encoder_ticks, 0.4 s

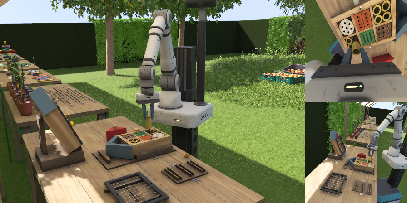R joints -14 15 126 0 40 -35, 450 95 159, -1 0 -100, 75 -66 -1, 27. Torso joints 496. Base. Camera 1599 877 594, -81 -53 -25, -54 84 -2
1893,2215,3478,2050,2504,1648,27,496,0,0,2048

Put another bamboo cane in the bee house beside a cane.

1893,2225,3482,2052,2490,1647,0,496,0,0,2048
